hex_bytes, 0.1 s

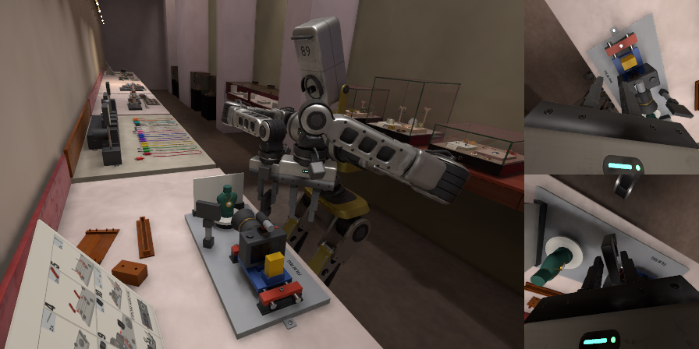R 41 389 762, 0 100 0, 92 0 -40, 32. L 107 302 527, 0 100 0, -97 0 24, 30. Base. Camera 1354, 3 38 92, 100 -7 0

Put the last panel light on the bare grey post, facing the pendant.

8008007B5800800800B648018007C1800800800B90800800800
